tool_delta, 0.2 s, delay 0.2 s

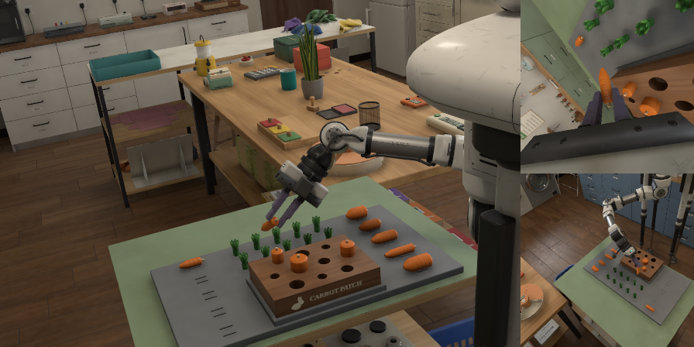R -41 627 1198, -68 69 -24, 73 68 -7, 19. Base. Camera 784, -5 39 92, 99 12 0

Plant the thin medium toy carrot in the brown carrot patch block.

R490559448504496601494 B500500500
